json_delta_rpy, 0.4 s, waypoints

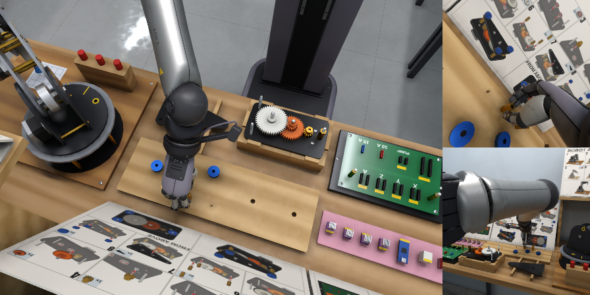R 660 -150 42, 0 0 -100, 100 2 0, 18, tips 12 24 105, 20 54 105, 5 54 105, -8 34 55. Base. Camera 809 -19 661, -39 -14 -91, -31 95 -2

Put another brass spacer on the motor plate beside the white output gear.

{"arm": {"position": {"x": 0.1, "y": 0.1, "z": 0.0}, "grip": 0.01, "thumb": {"thumb_x": 0.1, "thumb_y": 9.5, "thumb_z": 0.1}, "index": {"index_x": 0.0, "index_y": -8.1, "index_z": 0.1}, "middle": {"middle_x": 0.0, "middle_y": -8.6, "middle_z": 0.1}, "ring": {"ring_x": 0.0, "ring_y": 0.0, "ring_z": 0.1}}, "base": {"forward": 0.1, "left": 0.0, "turn_left": 0.0}}
